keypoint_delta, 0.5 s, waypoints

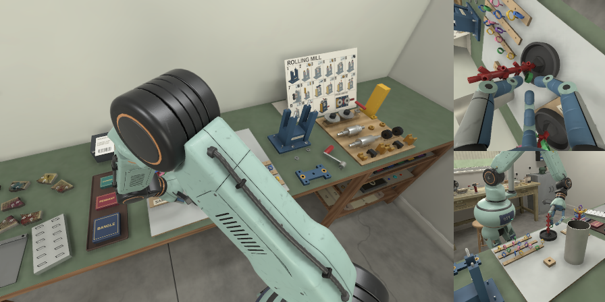R -129 646 433, 46 74 49, -73 63 -26, 22, tips 0 -21 147, 16 9 146, -16 9 147. Base. Camera 736, 0 73 69, 100 0 0

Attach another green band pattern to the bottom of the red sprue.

R496433556492525471486505497t500503500i501500500m499500500 B500500500
